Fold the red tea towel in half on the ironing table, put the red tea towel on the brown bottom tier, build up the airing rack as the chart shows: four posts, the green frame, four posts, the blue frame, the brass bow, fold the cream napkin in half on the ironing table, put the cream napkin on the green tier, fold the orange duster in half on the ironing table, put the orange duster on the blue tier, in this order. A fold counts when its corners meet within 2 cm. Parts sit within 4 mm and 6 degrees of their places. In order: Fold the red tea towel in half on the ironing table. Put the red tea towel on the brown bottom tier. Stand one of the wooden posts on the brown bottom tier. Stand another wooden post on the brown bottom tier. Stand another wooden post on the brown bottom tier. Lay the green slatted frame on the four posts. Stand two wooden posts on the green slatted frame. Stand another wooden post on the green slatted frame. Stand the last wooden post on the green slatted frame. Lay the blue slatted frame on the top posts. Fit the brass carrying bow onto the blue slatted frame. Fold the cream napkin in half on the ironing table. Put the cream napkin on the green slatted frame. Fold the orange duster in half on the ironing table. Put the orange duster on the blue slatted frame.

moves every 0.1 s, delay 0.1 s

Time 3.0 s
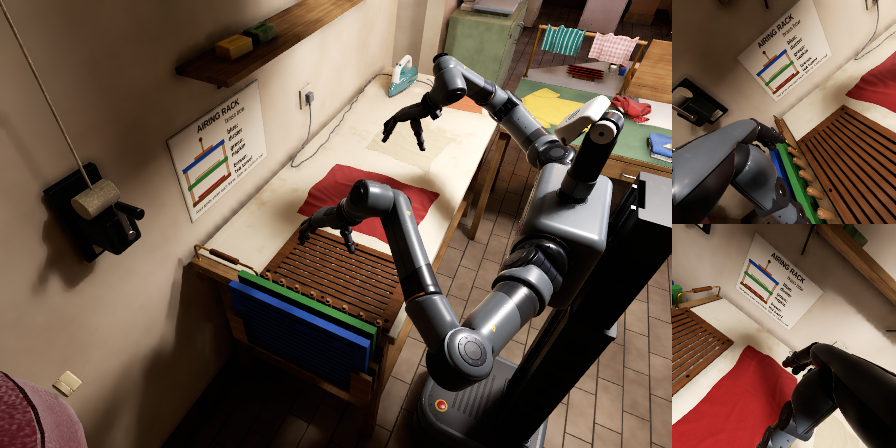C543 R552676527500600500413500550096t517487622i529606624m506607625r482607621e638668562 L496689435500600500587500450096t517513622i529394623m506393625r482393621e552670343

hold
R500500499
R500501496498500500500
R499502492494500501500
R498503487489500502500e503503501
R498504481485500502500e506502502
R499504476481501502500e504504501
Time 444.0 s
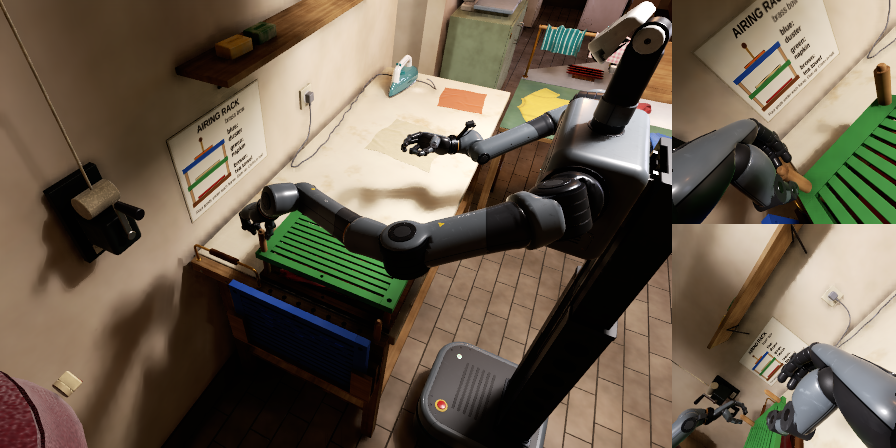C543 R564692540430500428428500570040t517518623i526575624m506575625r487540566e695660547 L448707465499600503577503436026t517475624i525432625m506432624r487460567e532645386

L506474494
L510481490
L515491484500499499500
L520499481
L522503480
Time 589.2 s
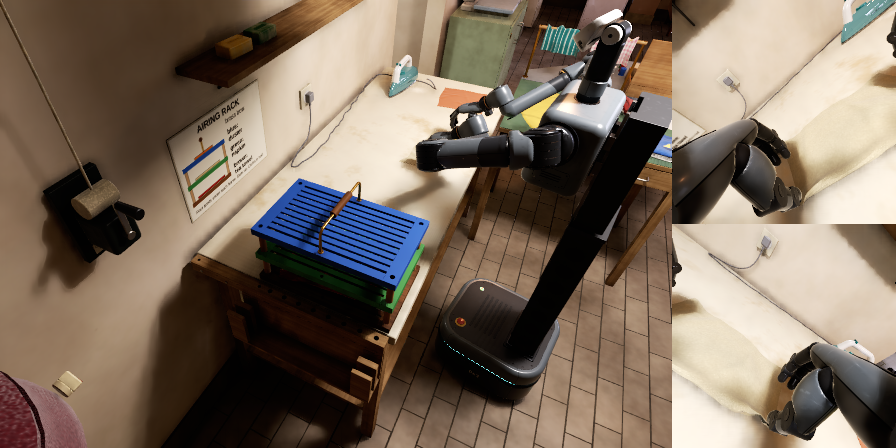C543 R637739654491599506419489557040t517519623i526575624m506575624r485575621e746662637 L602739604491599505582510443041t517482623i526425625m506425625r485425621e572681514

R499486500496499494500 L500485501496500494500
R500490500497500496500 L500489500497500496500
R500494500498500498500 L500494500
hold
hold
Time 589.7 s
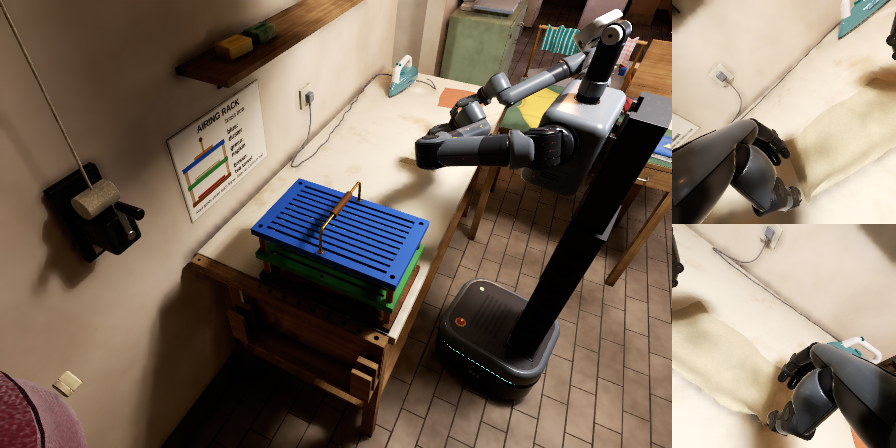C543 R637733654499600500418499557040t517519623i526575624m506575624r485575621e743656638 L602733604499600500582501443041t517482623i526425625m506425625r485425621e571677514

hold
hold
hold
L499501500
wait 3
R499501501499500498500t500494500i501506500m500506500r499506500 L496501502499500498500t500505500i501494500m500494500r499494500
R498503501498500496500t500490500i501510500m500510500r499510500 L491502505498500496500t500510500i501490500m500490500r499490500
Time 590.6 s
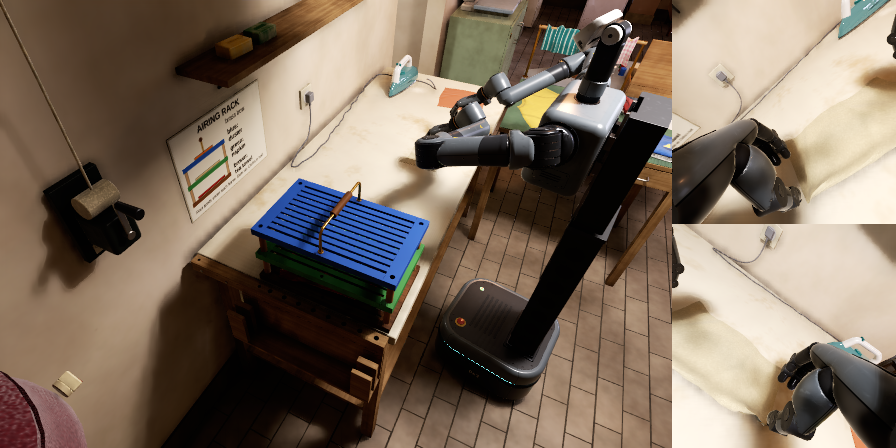C543 R637733654500600500418501557042t517518623i526576624m506576624r485576621e743657638 L601734604500600499582499443042t517483623i526424625m506424625r485424621e571678514

R496506502496500494500 L486505508496500494500t500509500
R495509504495500493500 L484509510495500493500e500498502
R496512504495500492500 L485513510495500492500e501499504
R497515503495500492500 L488515508495500492500e502501505
R497517501495500493500 L492517505495500492500
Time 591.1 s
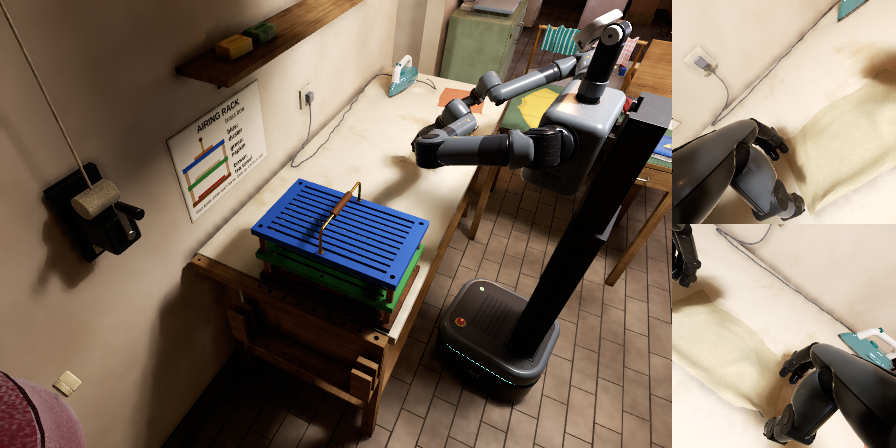C543 R635738656512599492419515557059t517509623i527585624m506585624r484585621e738663641 L595739608512599491581485444060t517491623i527415625m506415625r484415621e571677515

R498518500496500494500 L495519503496500494500
R499518500498500496500 L498518501498500497500
R500515500 L500516500
R501512500 L500512499
R500508500 L501508499
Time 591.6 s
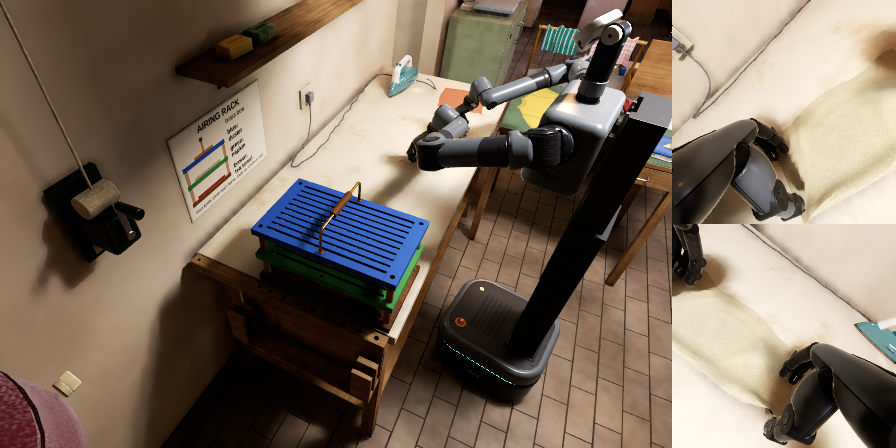C543 R635748656520597486420524556060t517509623i527585624m506585624r484585621e733670643 L593748609520597486580476445060t517491623i527415625m506415625r484415621e573681516

hold
R500501500
L499500500
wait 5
R500499499
hold
hold
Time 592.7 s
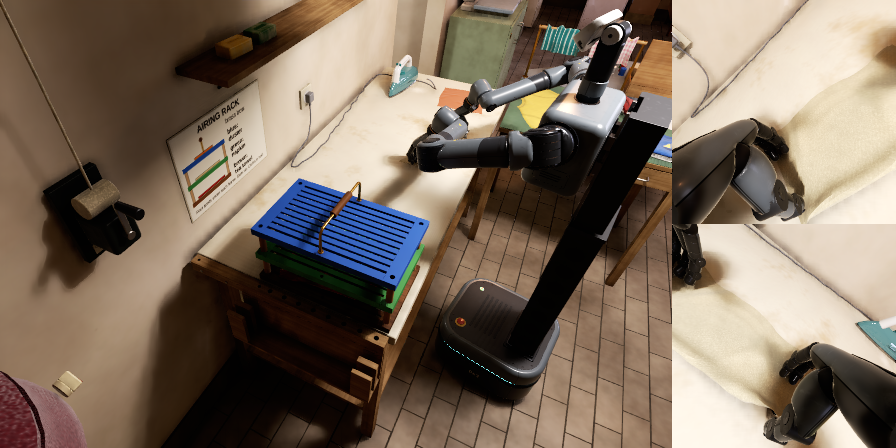C543 R635749656520597486420524556060t517509623i527585624m506585624r484585621e733672643 L593749609519597486580476445060t517491623i527415625m506415625r484415621e573682516

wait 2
R499501500
L500501500
R500501500
hold
R500501499 L500501499
R500501499
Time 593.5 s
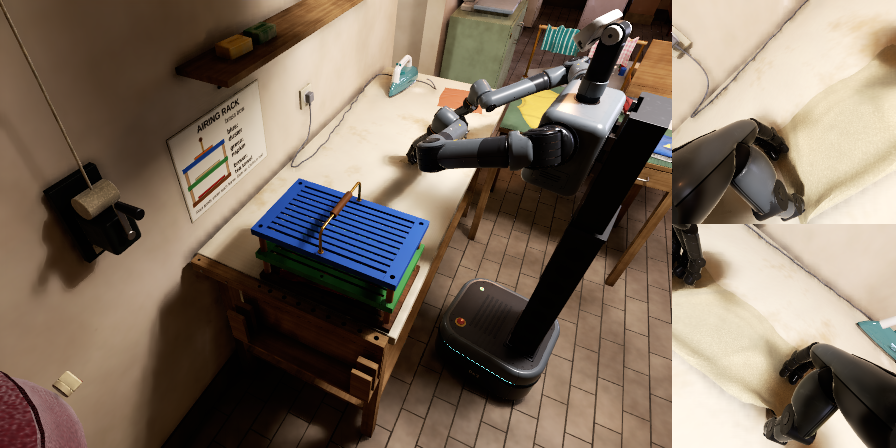C543 R635750656520597487420524556060t517509623i527585624m506585624r484585621e732672643 L593750609519597486580476445060t517491623i527415625m506415625r484415621e573682516

R500501500
R500501500 L500500500
R500501500 L500501500
R500501500
R500501500 L501501500
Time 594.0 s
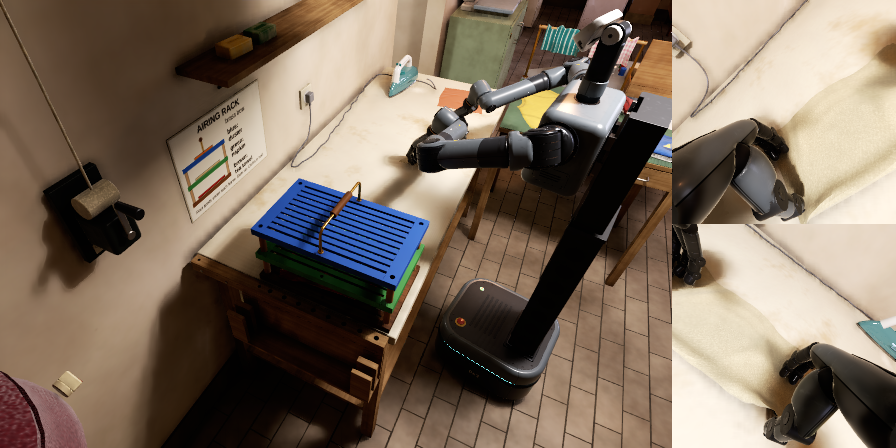C543 R635750656520597486420524556060t517509623i527585624m506585624r484585621e732673643 L593750609519597486580476445060t517491623i527415625m506415625r484415621e573682516

hold
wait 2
R501501500 L500501500
L500502500500500499500
R500502500
R500502500 L500501500
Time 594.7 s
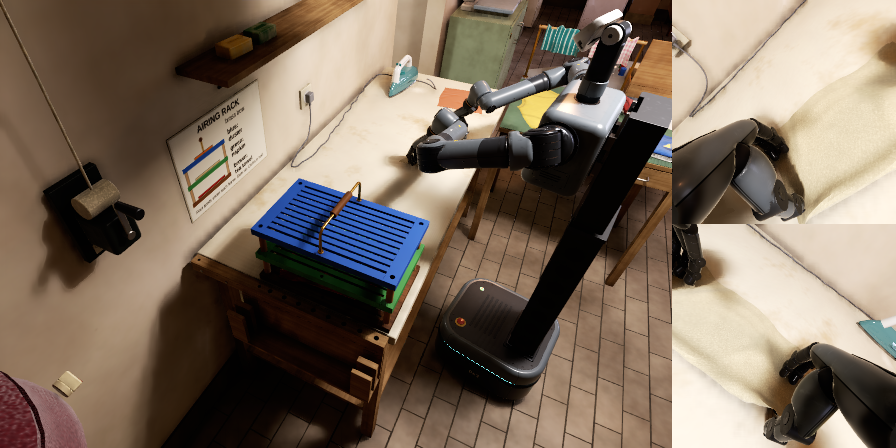C543 R635751656520597487420524556060t517509623i527585624m506585624r484585621e732673643 L593751609520597486580476445060t517491623i527415625m506415625r484415621e573683516

R500502500 L500502500
R500502500
Lm500499500
R500502500
R499502500 L499502500
R498502501
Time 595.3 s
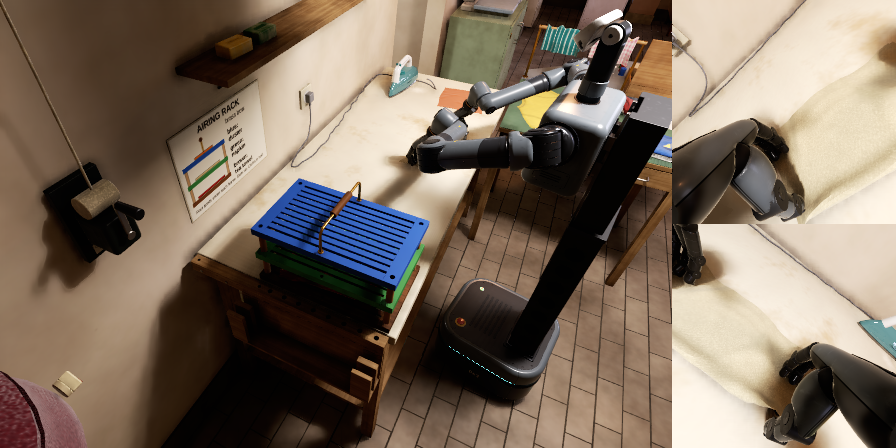C543 R635752656519597487420523556059t517509623i527585624m506585624r484585621e732674642 L593751609520597486580476445060t517492623i527415624m506415624r484415621e573683516

R497502502i500500501m500500501 L498501501
R497501502i500501501 L497501502
R496501502i500502501 L497502502m500498500
R496501503i500503500m500502500 L497501502
R496502503i500504500 L497501502i500497500
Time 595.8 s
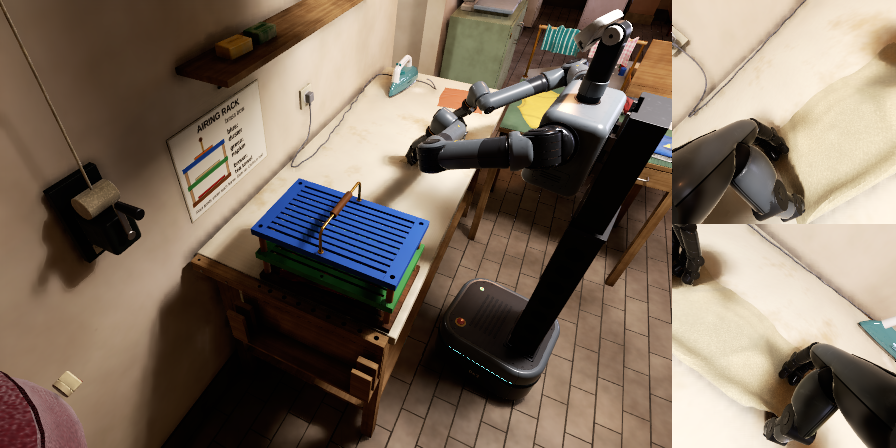C543 R634752657519597487420523556058t517509623i527583625m506584625r484585621e731674643 L592751610520597486580476445059t517492623i527417624m506416624r484415621e574683516

R496501503m500502500 L497501502
R496501502i500505500m500502500 L497501502i500497501
R496501503m500502500 L497501502
R496501503 L497501502m500499501
R496501502 Li500497500
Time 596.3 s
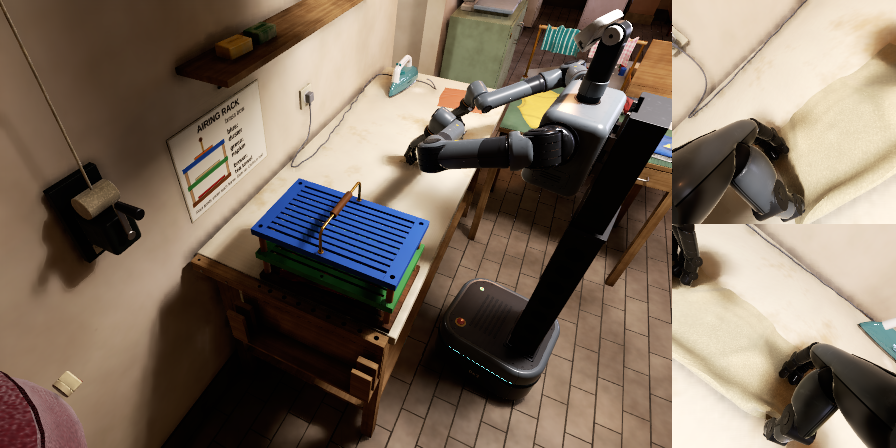C543 R632752658519597487420523556060t517509623i527584625m506585624r484585621e729675643 L591751611520597486580476445060t517492623i527416625m506414624r484415621e574682517

R496501502 L497502502i500496500m500501500
R496502503i500503499 L497501502
R496501503 L497501501i500496499
R496501503 L497501502
Rm500501501 L498501502500500500500
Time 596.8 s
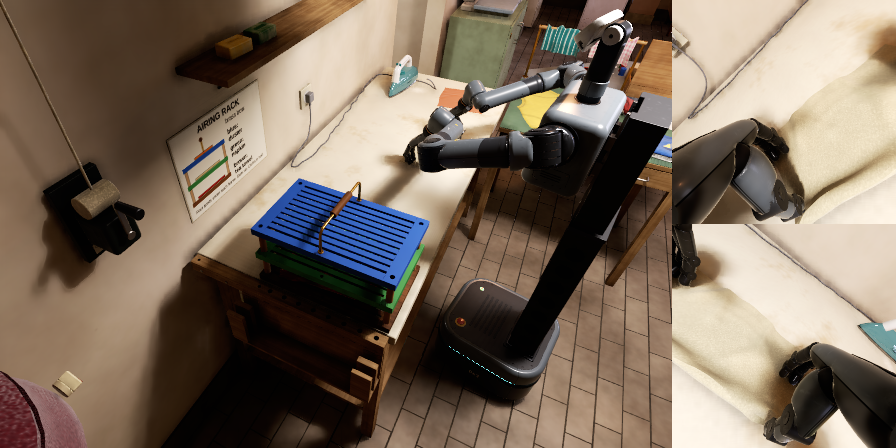C543 R630752659519597487420523556061t517508623i527586624m506585624r484585621e727677643 L590751611520597486580476445061t517492623i527415625m506415625r484415621e574682517

L499501501
Rm500501501
Li500499500
Ri500498500 L500501500
hold
R502501499i500498501m500501500
R503501498 Li500500501
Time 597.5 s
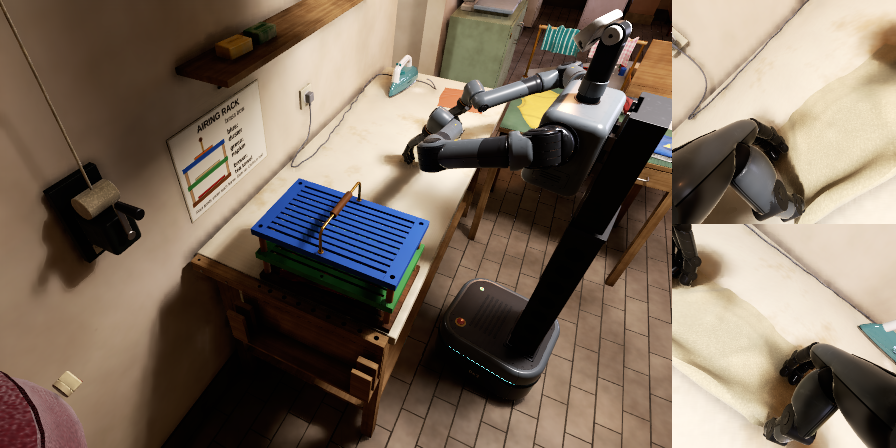C543 R629752660519597487420523556060t517508623i527586624m506585625r484585621e727677643 L589751612520597486580476445061t517492623i527414624m506415625r484415621e574682517

R503502498
R504501497
R504501497
R504502498i500499500 Li500500499
R503501498m500499500
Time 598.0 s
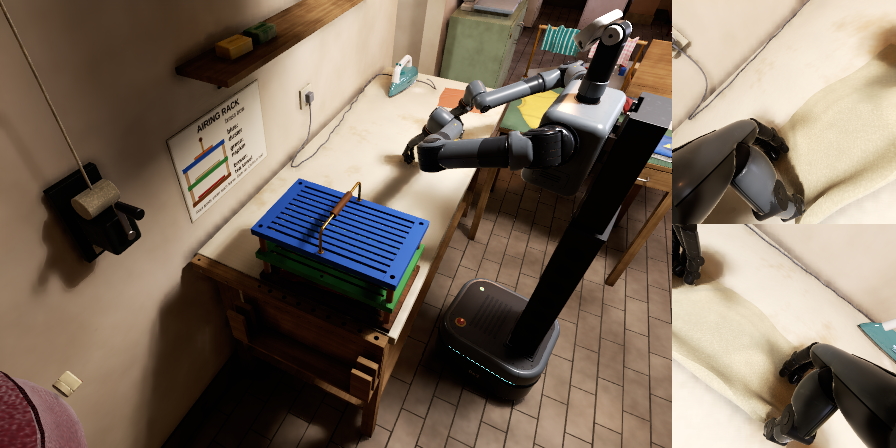C543 R631751658519597487420523556061t517508623i527586625m506586625r484585621e729676643 L589751612520597487580476445061t517492623i527414625m506415625r484415621e574682517

R504501498i500498499 L500501500
R504501497 Li500501500
R504501497
R503501498i500501500m500499500
R503501498
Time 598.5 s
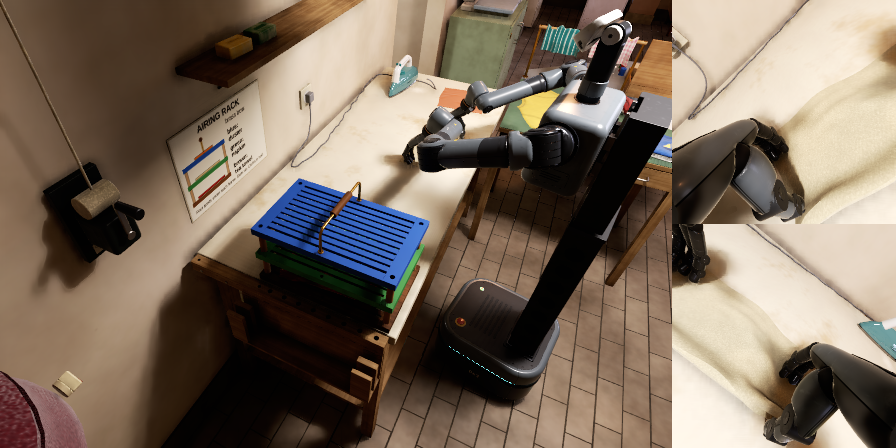C543 R633752657519597487420523556059t517508623i527584624m506586625r484585621e730675643 L589751612520597486580476445060t517492623i527415624m506415624r484415621e574682517

R503501498
R503501498
R503501497
R503501498 L500501500m500499500
hold
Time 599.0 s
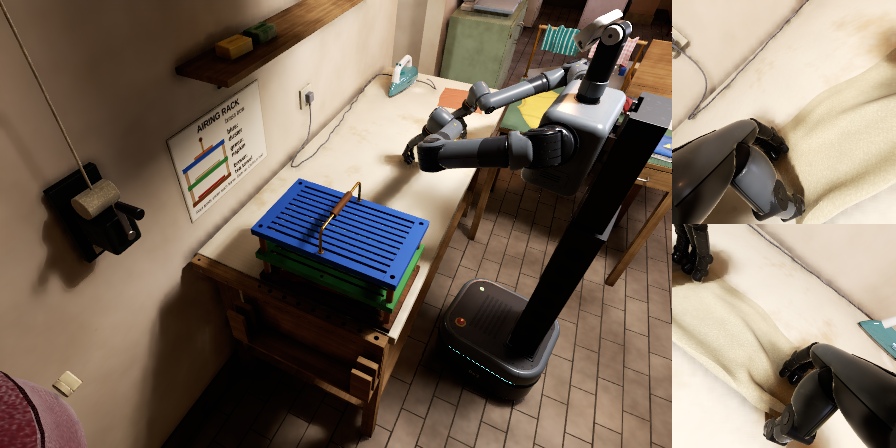C543 R634752656519597487420523556060t517508623i527585624m506585624r484585621e732674642 L589751612520597486580476445060t517492623i527415625m506415624r484415621e574682517

R501501500
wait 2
R500496500 L500496500
R500491500 L500491499
R500484500501500501500 L501485499501500501500
R501480500502500503500 L502481499502500502500
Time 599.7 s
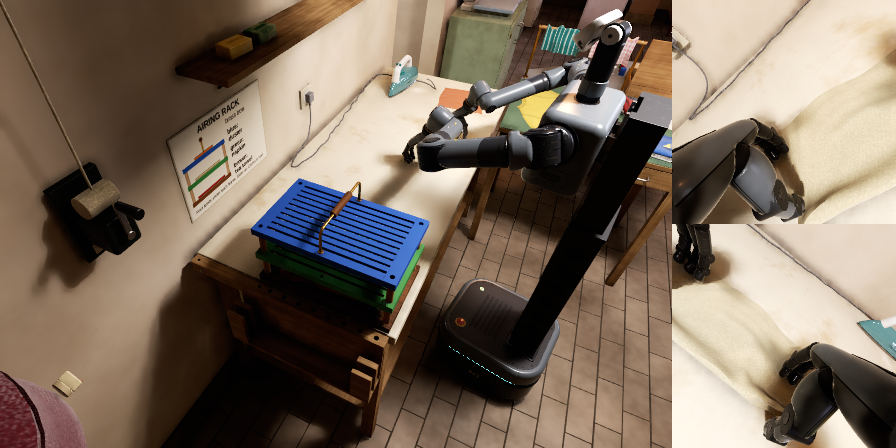C543 R635750656520597486421524556059t517508623i527585624m506585625r484585621e732673642 L589749612520597486580476445061t517492623i527415625m506414624r484415621e573682517

R502480499502500504500 L504479497503500504500
R502481499502500504500 L506480495503500505500
R502481500503500504500 L509482495502500504500m500501500
R502483500503500504500 L510484494502500504500
R503485499502500504500 L512485492502500504500
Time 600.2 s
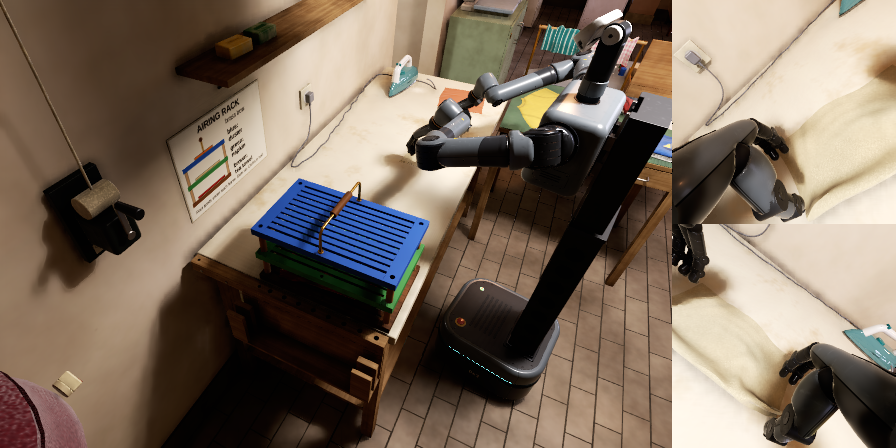C543 R635738656512599492419515557059t517508623i527585624m506585625r484585621e738664641 L592738610513599492581485444060t517492623i527415625m506415624r484415621e571678514

R503486499502500504500 L513487491502500503500e497493497
R503487500502500503500 L513489492502500503500
R502490500502500502500 L511491493502500503500
R502493500501500502500 L508493495
R501496500 L506496496
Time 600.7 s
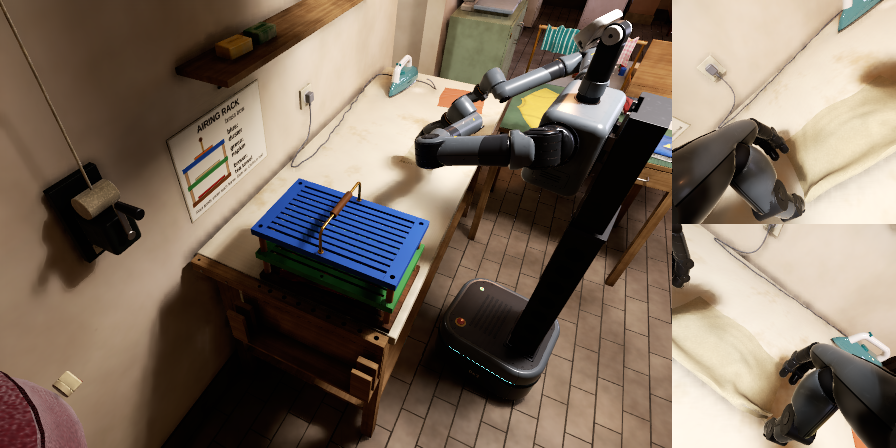C543 R637732656507600496418508557059t517508623i527585624m506585625r484585621e741658639 L598732606507600496582492443060t517492623i527415625m506415624r484415621e570676513

R501498500 L503498498500500500500
R500499500501500500500
L500500500
hold
hold
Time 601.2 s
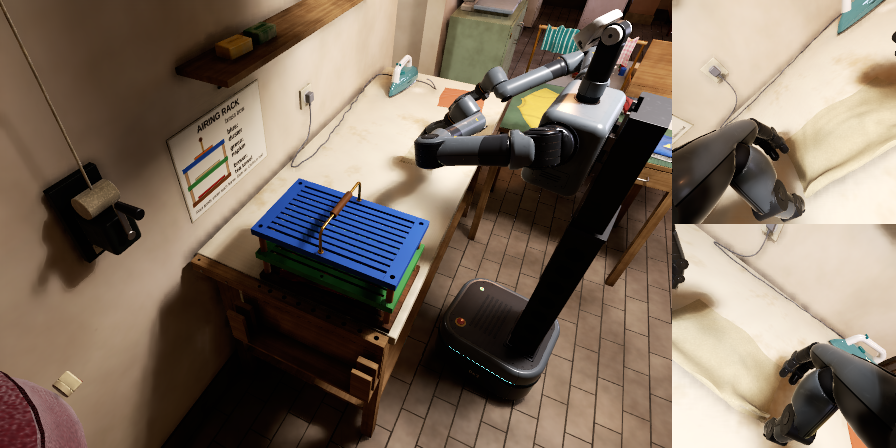C543 R637731656506600497418507557059t517508623i527585624m506585625r484585621e742656639 L600731605506600496582493443060t517492623i527415625m506415624r484415621e570676513

Lt500502501i500497501m500498501r500501500
Lt500509501i501490501m500493501r501515496
Lt500516500i502483500m500485501r503537479
Lt500518498i502484499m500482500r503540460
Li501491499m500485499r502528457
Li500495498r500510469
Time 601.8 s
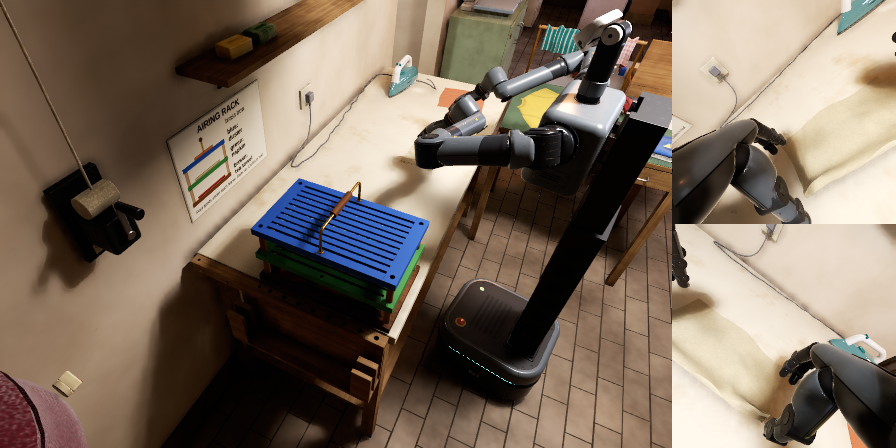C543 R637731656506600497418507557059t517508623i527585624m506585625r484585621e742656639 L600731605506600496582493443096t517510623i529397624m506397625r487458584e570676513

Li500497499
Lr500501493
Lt500501500r500500496
hold
hold
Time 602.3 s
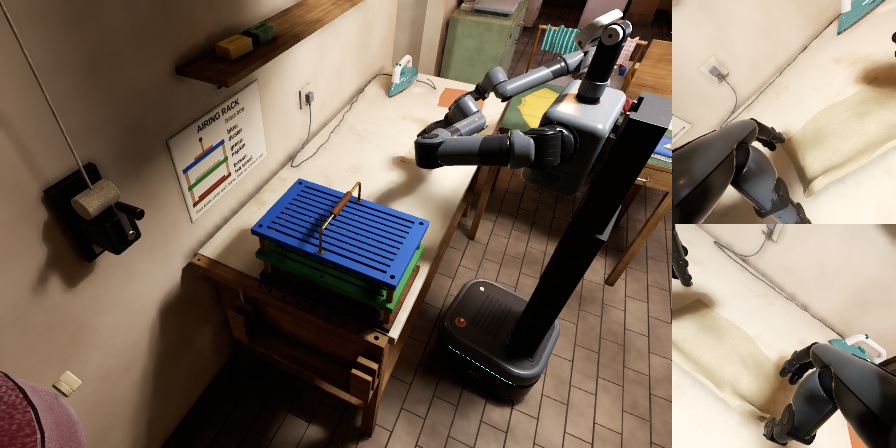C543 R637731656506600497418507557059t517508623i527585624m506585625r484585621e742656639 L600731605506600496582493443096t517513622i529393623m506393625r487460567e570676513

R501501499t500506500i499494500m500494500r501494500 L501501499500503501500t500495502i499505502m500505500
R502503498500500501500t500511500m500489500r501489500 L502502498501505501500t500489502i499511502m500511500
R503505498501500502500t500506500i499494500m500495500r500495500 L502504497502507501500t500487502i499511501m500512500
R503506498501499502500t500504500i500495500m500495500r500495500 L503507496502508502500t500489500i499511500m500512500
R502508498501499502500t500503500i500495500 L503509497501508502500t500490500i499509499m500512500
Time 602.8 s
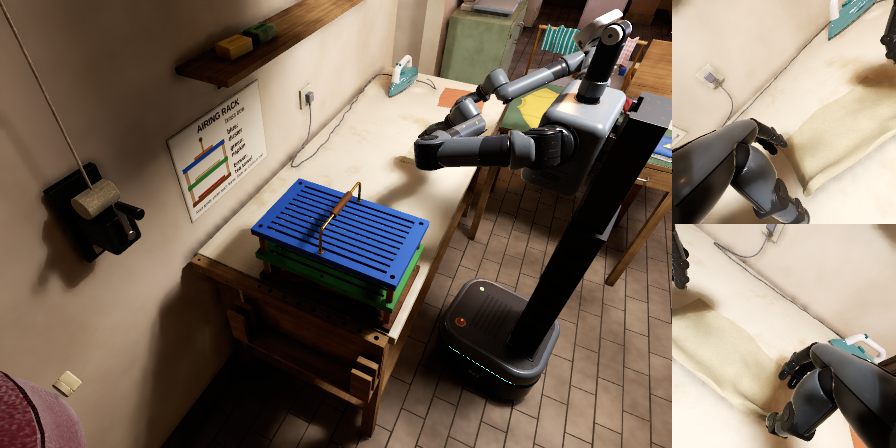C543 R638733655504600497418504557044t517516623i526578624m506577625r485577621e743656638 L601733604504600498576496435078t517500624i528406625m506406625r487460567e569677510

R502509498501499502500t500499500i500499500m500499500r500497500 L502509498501507501500t500490500i499510500m500512500
R502510499501500502500t501506499i500498500m500498499 L501510498501506501500t500488500i499511500m500512500
R501509499t500501500m500499500 L501509498502506501500t500488500i499512500m500512500
R501509499501500501500t500505500i500498500 L501509498502505501500t500490500i499510500m500505500
R500508499501499501500t500510499i500494500m500496500 L501509498501505501500t500498500i500505500m500505500
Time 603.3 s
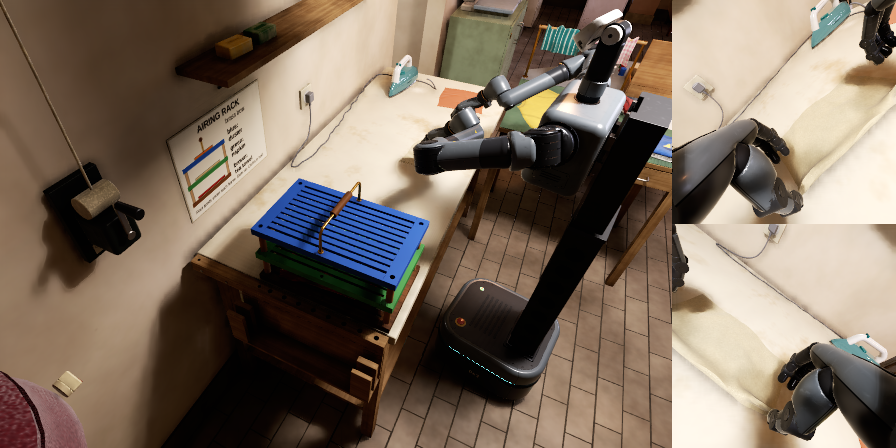C543 R638738654501600499417501556038t517520623i526574624m506574624r485574621e744659638 L601738603501600500568499426044t517484624i526423625m506424625r487460567e569678507

R501509499501499501500t500502500i500499500m500499500 L501509499501505501500t500498500i500503500
R501510499501500501500t500497500i500501500m500501500 L501509500501505501500t500500499m500501500e499500497
R500509499501500502500t500494501m500502500 L500509499501505501500t500493499i500505499m500503499r500500498e499499497
R500509500 L500509500501505501500t500499500i500501500m500501500r500500499
R501509500 L500510499t500495499i500502499m500503499r500500499
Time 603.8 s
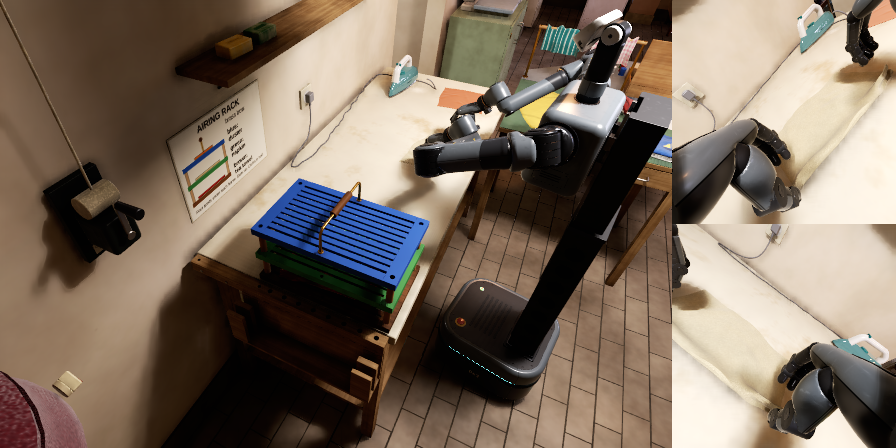C543 R639743654498600501417498555037t517520624i526574624m506574624r485574621e744663638 L602743602499600501560502420036t517479623i526428624m506427624r487460566e569679505

R500509500 L500509500t500501500i500498500m500499500r500500501
R500509500 L500509500
R500509500 L501509500
R500508500 L500508500
R500507500 L500507500
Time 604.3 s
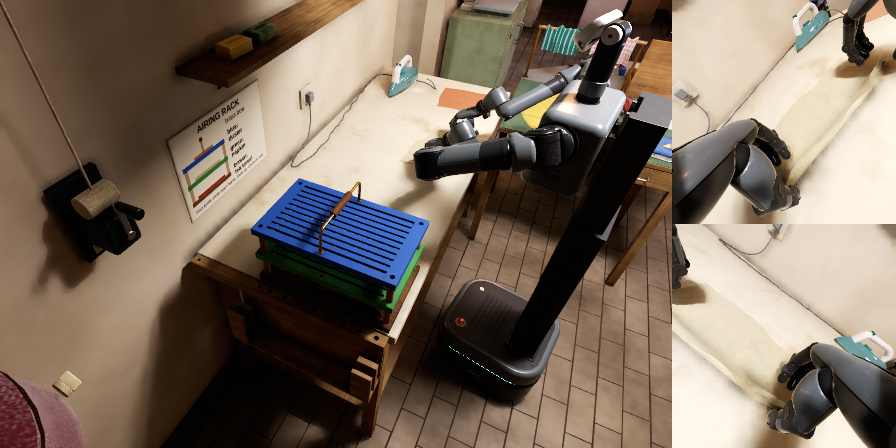C543 R639748654498600501417498555038t517520624i526574624m506574624r485574621e744667637 L602748603499600502560502420038t517480623i526426624m506426624r487460567e570682505

R500505500 L500505500
R500504500 L500504500
hold
hold
hold
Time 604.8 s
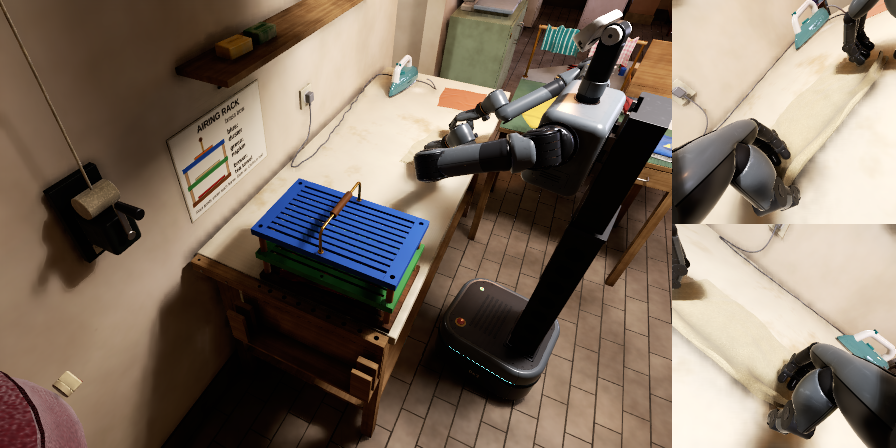C543 R639750654498600501417498555038t517520624i526574624m506574624r485574621e744669637 L602750603499600502560502420038t517480623i526426624m506426624r487460567e570683505

R501502499 L500502500
R502506498500499500500 L500506500
R502508499 L500508499
R501509499 L500509499
R500509499 L500509500
R500508500 L500508500
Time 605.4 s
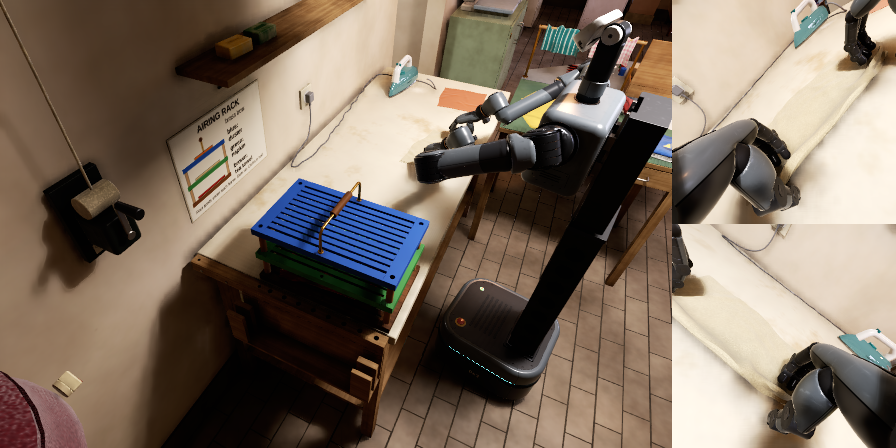C543 R639754654498600501416498555038t517520624i526574624m506574624r485574621e744672637 L602753603499600502560502420038t517480623i526426624m506426624r487460567e571685505

R500508501 L500508499
Lt501500501
R500507501 L499506500
R501506501 Lt501501501
R501505501 Lt501502501m500501501
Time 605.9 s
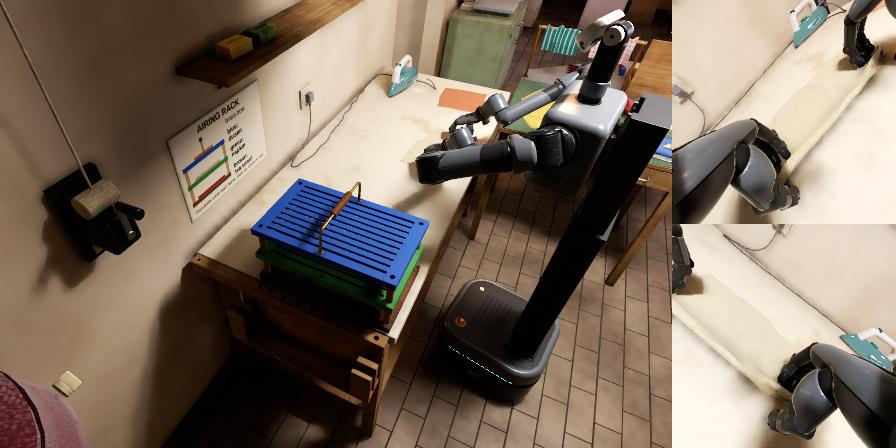C543 R639754653498600501416498554038t516519624i526574624m506574624r485574621e744672637 L602753602500600502560502420037t516479623i526426624m506425624r487460567e571685505

Rt501500500 L499505500
R500504501
hold
L500504499t501502500
hold
hold
Lm500499500
Rt501500500
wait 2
R500504501t501504500i500496500m500495500r500495500 L499504501t501496500i500504500m500505500
R499504502t500504500 L498504502499500500500t500496500
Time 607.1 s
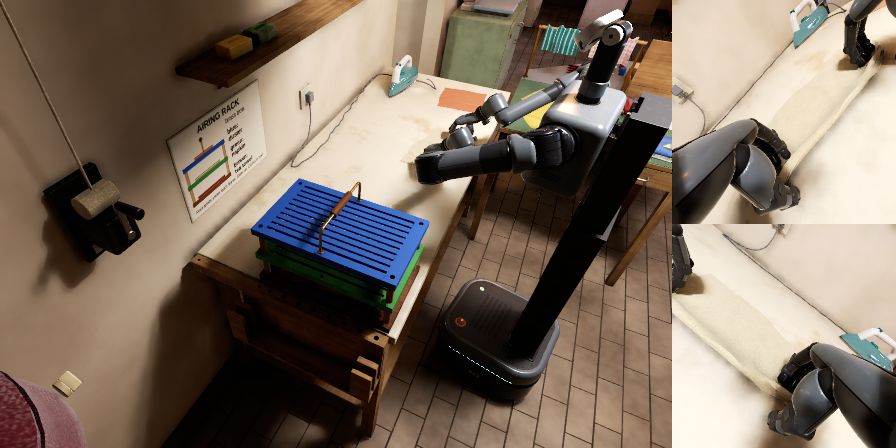C543 R639754653498600501416498555038t517519623i526574624m506574624r485574621e744672637 L602753603499600502560502420038t517480624i526426624m506426625r487460567e571685505

R497504503500500499500r500495500 L497504502499500499500t500495500i500504500m500505500
R496504503t500505500i500496500m500495500r500495500 L497504503499500499500t500494500i500504500m500505500
R496504504i500496500r500495500 L497504503t500495500i500504500m500505500
R497504503499500500500m500496500r500495500 L497504503t500495500i500504500m500505500
R497504503t501506500i500496500m500496500r500495500 L497504503t500494499i500504500m500505500
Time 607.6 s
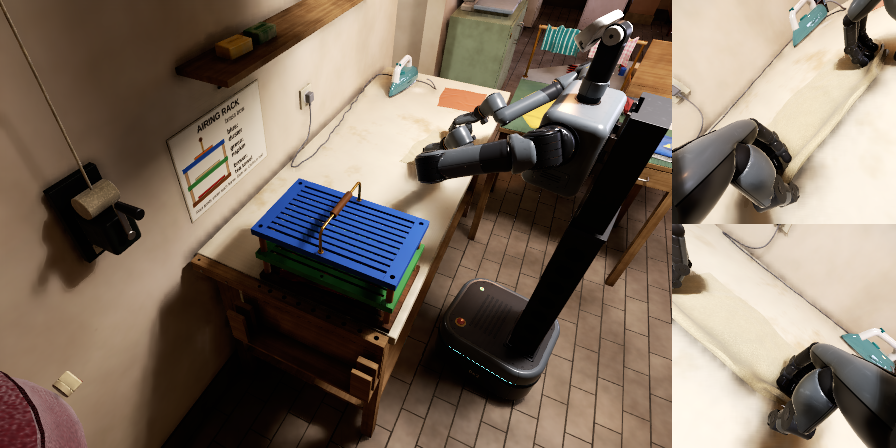C543 R638754654500600500416500554030t516520624i525567624m506566624r486565621e743673638 L601753604500600501559500420027t516477624i525434624m506434624r487460567e571685506

R496504503t501506500m500496500r500495500 L497504503499500500500t501493499i500504500m500505500
R496504503t501507500i500497501m500496501r500495500 L496504504i500504500m500505500
R497504503500501499500t501508500i500497501m500496501r500495500 L496504503t501495500i500504500m500504500
R497504503t501509499i500496500m500496500r500495500 L497504502499499499500i500503501m500504501
Rt500507500i500495500m500495500r500495500 L497504502t500496500i500503500m500504500
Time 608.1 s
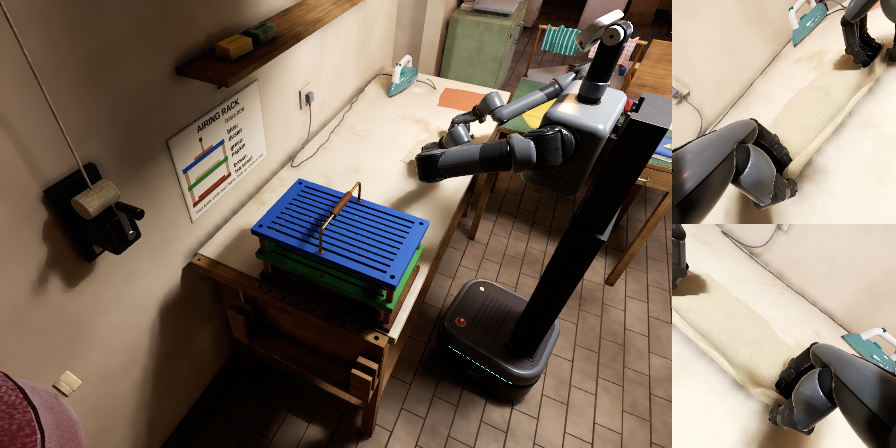C543 R636754655500600500416500555016t517527624i525560625m506558624r486558621e741674638 L600753605501600500560500420013t517471624i525440624m506442624r487460567e571685507

Rt500506500i500495500m500495500r500495500 L497505502t500495500i500503500m500504500
R500505502t500506500r500495500 Lt500495500i500504500m500504500
Rt500507499i499495500m500495500r500495500 Lt500495500m500504501
Rt500508499i499494500m500495500r500495500 Lt500494500i500504501m500504501
R500505501t500508499i499494500m500495500r500496500 Lt500494500i500504500m500505500
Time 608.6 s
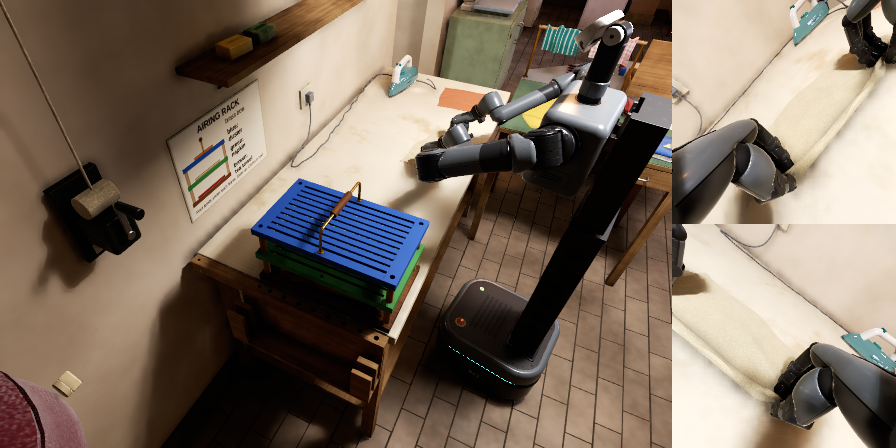C543 R636754656500600500416500555002t517534624i524554625m506552625r487550621e741674638 L599753606501600500560500420002t517465624i524446625m506448625r487460567e571685508

Rt500506500i499494499m500496500 Lt500494500i500505500m500505500
Rt500506500m500497500 Lt500493499i500505499
Rt500503499i500497499m500499499 Lt500492499m500501500
Rt501514495i499491496m500495497 Lt501486496i499507498m500506497r500500499
Rt503525490i499485494m500491496 Lt503475490i499512495m500511494r500500497
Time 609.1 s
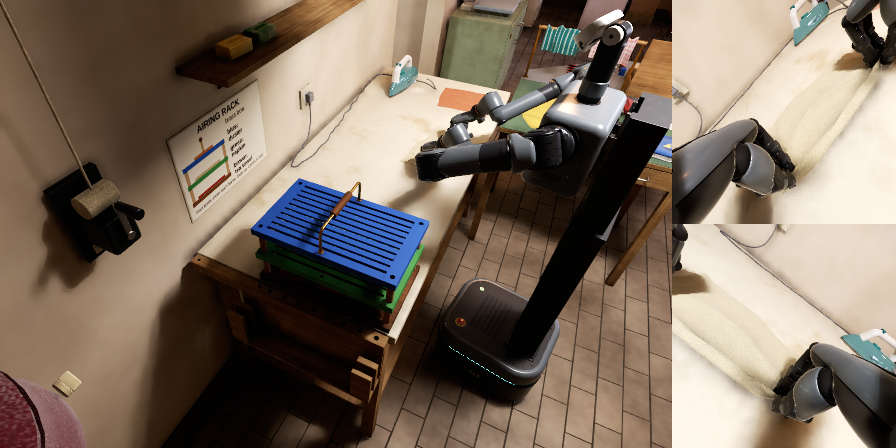C543 R636754656500600500416500555000t517536624i524551625m506550625r487548621e741675638 L599753606501600500560500420000t517463625i524449625m506450625r487460567e571685508

Rt504532486i498481491m500489495 Lt504467485i499517493m500516491
R501505501t504531486 L499505499t504467485r500500497
Lr500500497
Li499517493r500500497
R501504501 Lr500500497
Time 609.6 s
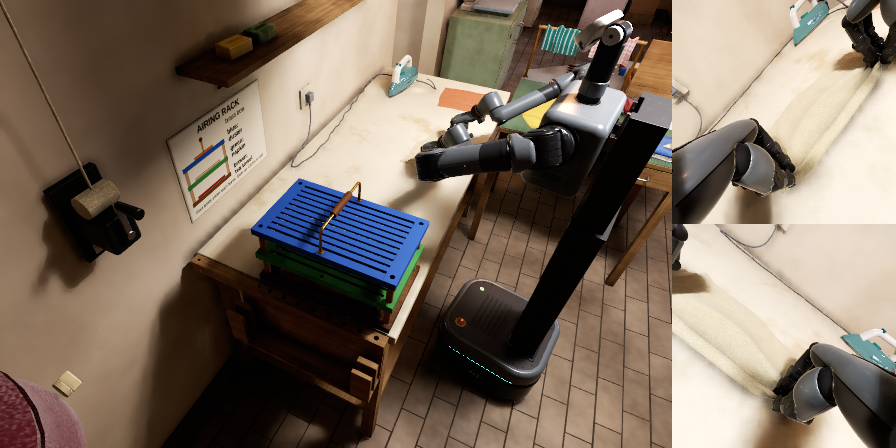C543 R636754656500600500416500555000t517537624i524550625m506549625r487548621e741674638 L599753606501600500560499420000t517462625i524450625m506452625r487460562e571685508

R501500501 L499501499r500500497
R501495501 L499496499500500500500
R501488501 L499490499t504466485r500499498
R500483500501500501500 L500484499r500499498
R499482500 L500482500
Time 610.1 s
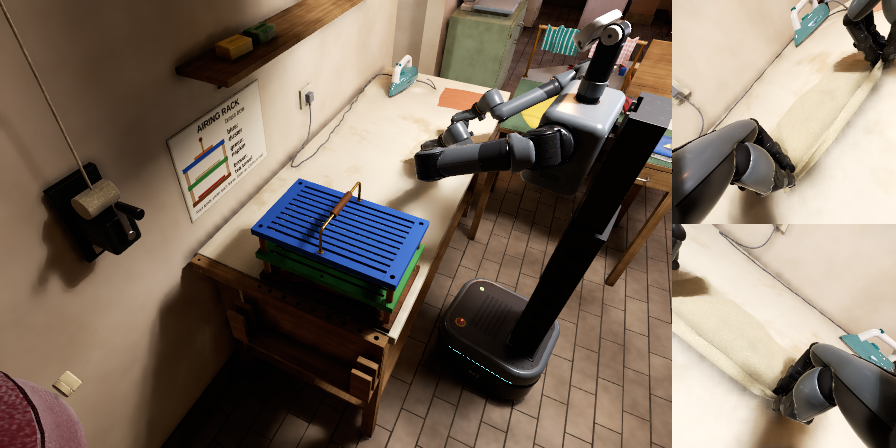C543 R636750656500600500417500555000t516537624i524550625m506549625r487548621e741672638 L599750606501600500560499420000t517462625i524450625m506452625r487459558e571684507

R499482502 L498482501r500499499
R497483503 L496483502
R496483503 L495483503r500499499e497488502
R495483503 L495484503r500499499
R495483503 L495483503
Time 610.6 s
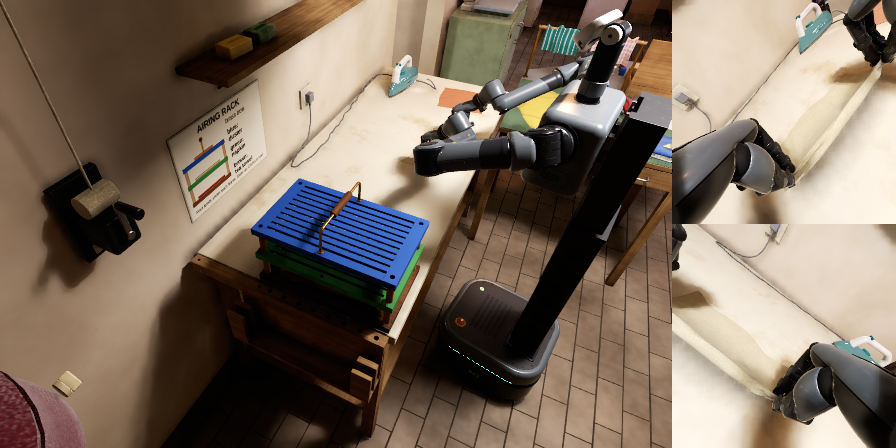C543 R634740657499600501417499555000t516537624i524550625m506549625r487548621e741665639 L597740607501600500560500420000t517462625i524450625m506452625r486458557e569677507

R495484503 L494483503
R495484504 L494483503
R495484504 L494484503
R495483504 L495484504
R495483504 L495484504
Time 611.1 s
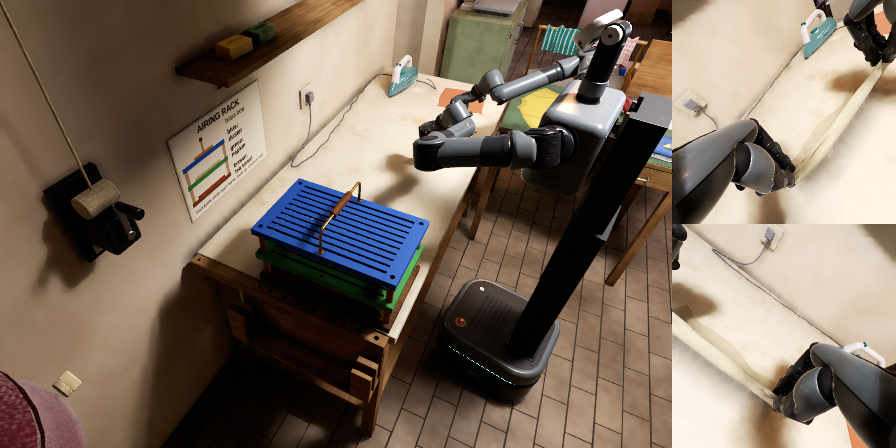C543 R631731659499600501417499555000t516537624i524550625m506549625r487548621e740661640 L594731609501600500560499420000t517462625i524450625m506452625r486457556e568673507

R495483504 L494483503e498488501
R494483503 L494483503
R494483504 L494483504
R494484504 L494484504
R495485504 L494484504
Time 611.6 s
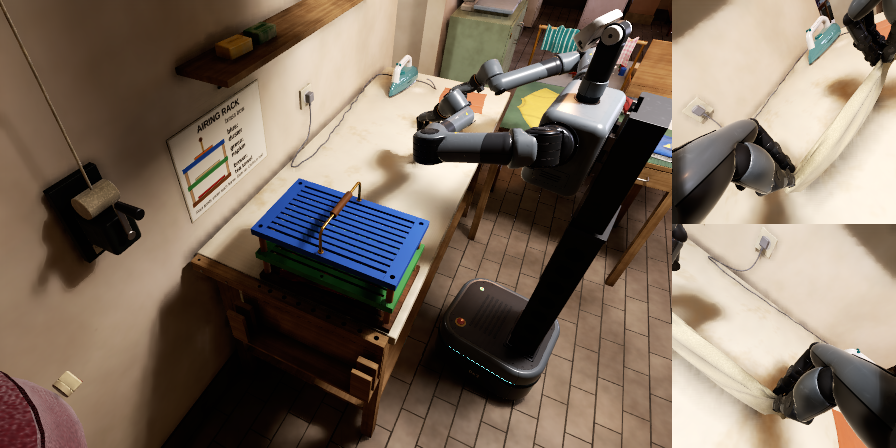C543 R628721661499600500417499555000t516537624i524550625m506549625r487548621e738659641 L591721611501600500560499420000t517462625i524450625m506452625r486457556e567668508

R495486504500499500500 L494486503
R495487503 L495488503
R496490502 L496491502
R498494502 L497493501
hold
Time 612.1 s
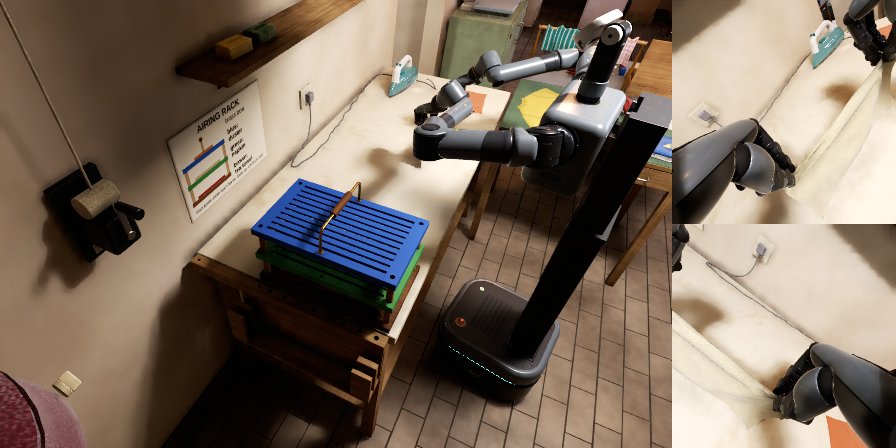C543 R626716663500600500416499555000t516537624i524550625m506549625r487548621e737658641 L589716613501600500560499420000t517462625i524450625m506452625r486457556e567665508

R500499500
hold
hold
hold
hold
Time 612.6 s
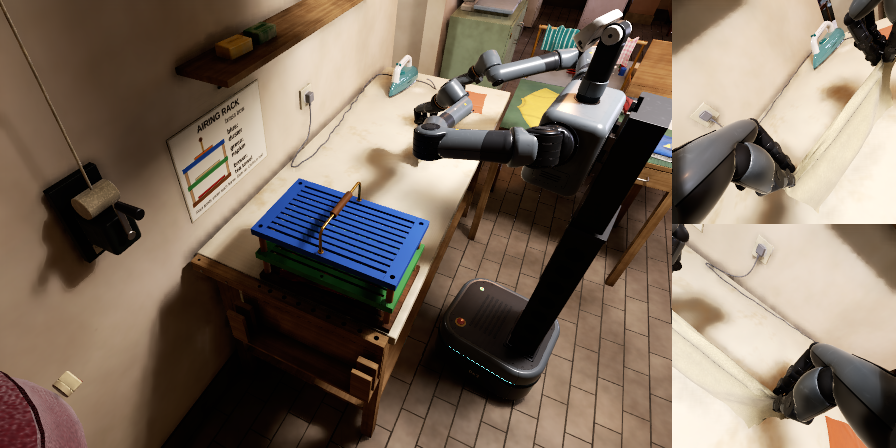C543 R626715663499600500416499555000t516537624i524550625m506549625r487548621e737658642 L589715613501600500560499420000t517462625i524450625m506452625r486457556e567665508

hold
hold
L500500500
hold
hold
